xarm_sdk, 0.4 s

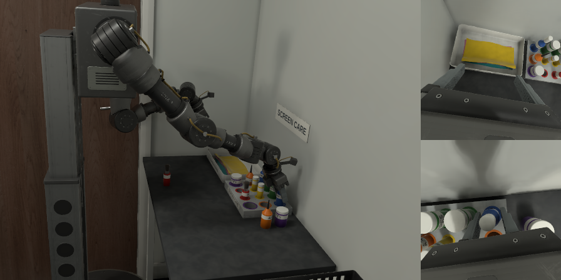R 696 -121 67, 42 7 -91, 18 -98 0, 41. L 484 278 206, 57 0 -82, 0 -100 0, 110. Base. Camera 99 -1439 797, 21 92 -34, 98 -19 7
right.set_servo_cartesian([696.1, -121.4, 66.8, 179.9, -25.0, 10.3])
right.set_gripper_position(318)
left.set_servo_cartesian([483.8, 278.4, 205.5, -179.9, -34.8, 0.1])
left.set_gripper_position(850)
base.move(0.0, 0.0, 0.0)

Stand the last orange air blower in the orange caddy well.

right.set_servo_cartesian([689.2, -122.6, 81.4, 179.9, -25.0, 10.3])
left.set_servo_cartesian([483.7, 278.3, 205.6, -179.9, -34.8, 0.1])
